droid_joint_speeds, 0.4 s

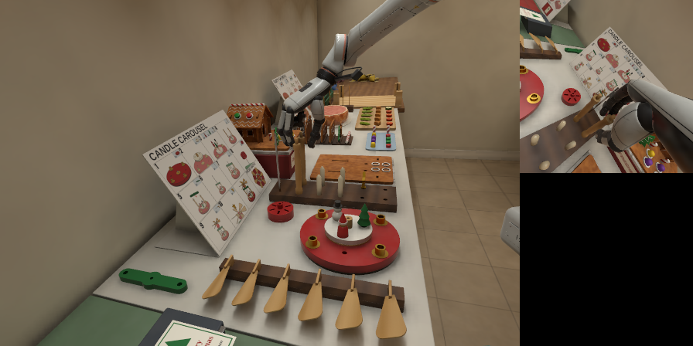R joints 61 39 79 27 66 -112, 511 -510 167, 4 0 -100, 99 17 4, 32, tips 21 40 176, 34 93 178, 9 93 178, -14 57 94, -30 55 84. Torso joints 536. Base. Camera 624 395 485, 3 -91 -41, -100 1 -10

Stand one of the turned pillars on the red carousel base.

[0.00, 0.01, 0.00, 0.01, -0.01, 0.00, 0.77, 0.000, 0.000, 0.000, 0.000, 0.000, 0.000, 0.000, 0.000, 0.000, 0.000, 0.000, 0.000, 0.000, 0.000, 0.000, 0.000, 0.000, 0.000, 0.000]
